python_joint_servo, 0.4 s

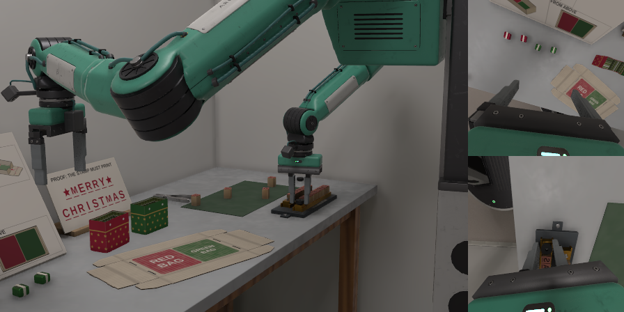R joints 17 65 -72 115 40 -60 -36, 311 -346 44, 0 0 -100, 100 7 0, 27. L joints 41 42 -46 94 56 -98 36, 594 303 234, 0 0 -100, 0 -100 0, 110. Torso joints 828. Base. Camera -117 1284 486, 35 -92 -19, -94 -35 -1
right.servo_j([0.305, 1.139, -1.249, 2.001, 0.691, -1.052, -0.621])
right.gripper.move(0.027)
left.servo_j([0.720, 0.730, -0.798, 1.646, 0.980, -1.713, 0.629])
left.gripper.move(0.110)
torso.move(0.828)
base.move(0.000, 0.000, 0.000)

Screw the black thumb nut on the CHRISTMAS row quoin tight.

right.servo_j([0.337, 1.146, -1.293, 2.003, 0.692, -1.039, -0.882])
right.gripper.move(0.018)
base.move(0.000, 0.000, 0.001)
